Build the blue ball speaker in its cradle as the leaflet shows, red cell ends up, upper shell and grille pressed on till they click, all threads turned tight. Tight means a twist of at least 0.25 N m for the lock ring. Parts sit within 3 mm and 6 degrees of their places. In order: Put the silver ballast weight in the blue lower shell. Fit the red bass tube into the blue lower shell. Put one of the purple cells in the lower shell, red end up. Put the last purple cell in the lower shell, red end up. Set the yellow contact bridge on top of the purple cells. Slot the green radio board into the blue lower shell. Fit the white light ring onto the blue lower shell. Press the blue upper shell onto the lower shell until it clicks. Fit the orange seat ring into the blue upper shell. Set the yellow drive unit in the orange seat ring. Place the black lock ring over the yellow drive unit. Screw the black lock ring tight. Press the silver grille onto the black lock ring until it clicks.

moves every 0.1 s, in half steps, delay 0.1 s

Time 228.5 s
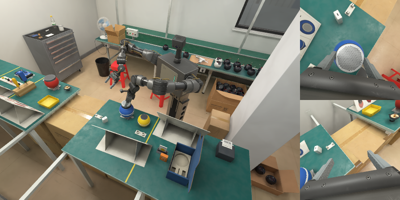C543 R405736553439564453439500579104e440670645 L457742495464593502505500600083e524658455

L496532499
L496532499499500497490
L496532499501500496490
R494504498 L497526501501500496490
L498518499e497502505
L500506500e499494504
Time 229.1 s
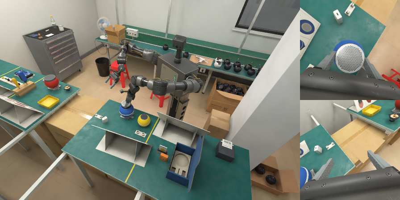C543 R405737553439564453439500579104e440670645 L457743495464593502505500600083e524658455

L503496499e502488504
L503488499
R501498498 L503482499
L503484499
hold
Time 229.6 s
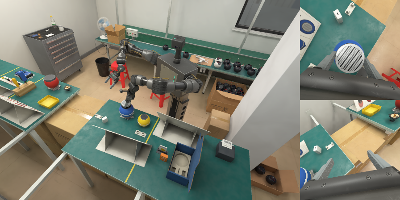C543 R404737553439564453439500579104e440670645 L457740495465594502505500600083e524655455

hold
hold
hold
hold
L500496500
